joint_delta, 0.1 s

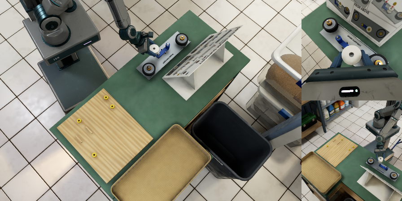R joints -86 43 -52 120 113 39 71, 437 421 94, 31 55 -77, 87 -50 0, 55. Torso joints 492. Base. Camera 1082 -72 1486, -27 21 -94, 53 84 4

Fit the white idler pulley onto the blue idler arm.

R512513512469488493524490
